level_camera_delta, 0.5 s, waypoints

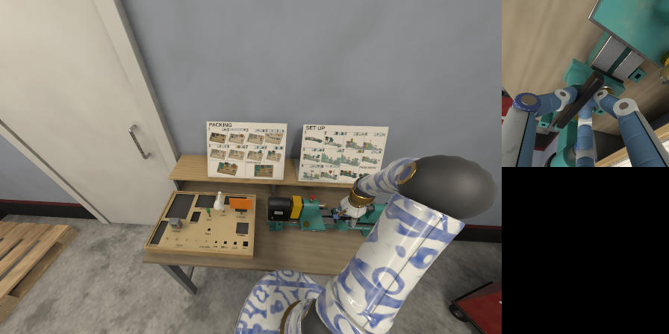R 426 670 408, 15 98 15, 4 -16 99, 4, tips 0 -19 145, 5 3 146, -5 2 146. Base. Head 4 42. Camera 811, 0 67 74, 100 0 0

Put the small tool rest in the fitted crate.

R499448500500500500532t500530482i466481465m536480462 B500500500
